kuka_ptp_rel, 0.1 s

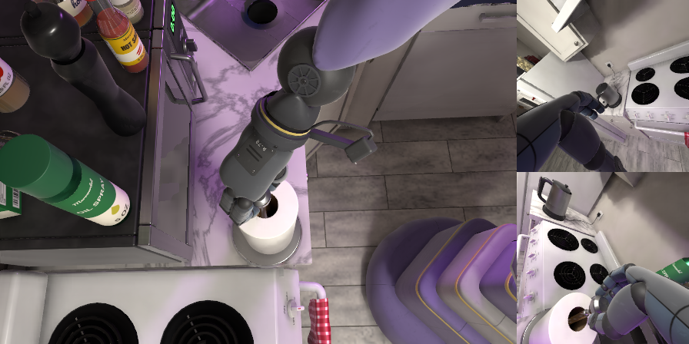R joints -10 144 -39 108 -153 -15 -72, 385 -554 310, -2 -1 -100, 100 -8 -1, 24, tips 17 20 105, 26 60 107, 7 61 107. L joints 123 4 -82 85 84 -97 80, 436 -49 511, 0 0 -100, -100 0 0, 83, tips 17 11 104, 26 -92 107, 7 -92 107. Torso joints 519. Camera 458 -449 800, -18 -25 -95, -69 72 -5

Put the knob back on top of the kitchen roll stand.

R: PTP_REL {A1 -0.11, A2 -0.54, A3 0.13, A4 0.08, A5 -0.07, A6 0.51, A7 -0.28}
R: GRIP(9.3)
